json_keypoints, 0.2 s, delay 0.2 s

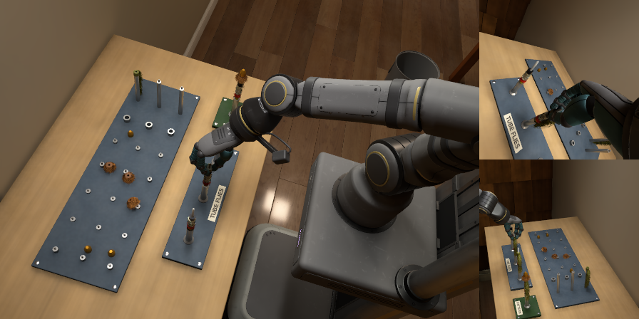R 397 82 139, 0 0 -100, 90 43 0, 4, tips 12 31 105, 20 47 105, 6 48 105. Base. Camera 345 479 802, 0 -55 -84, -95 -25 16
{"arm": {"points": [396.6, 81.8, 259.2, 386.2, 76.9, 139.2, 407.5, 87.0, 139.2], "thumb": [12.3, 31.3, 104.6], "index": [19.9, 46.9, 105.2], "middle": [5.8, 48.0, 104.7]}, "base": [0.0, 0.0, 0.000]}

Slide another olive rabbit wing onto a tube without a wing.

{"arm": {"points": [396.5, 81.4, 254.7, 387.6, 77.3, 134.7, 405.7, 85.9, 134.8], "thumb": [13.0, 38.4, 102.5], "index": [19.1, 43.3, 104.2], "middle": [5.6, 45.6, 103.5]}, "base": [0.1, -0.1, -0.001]}
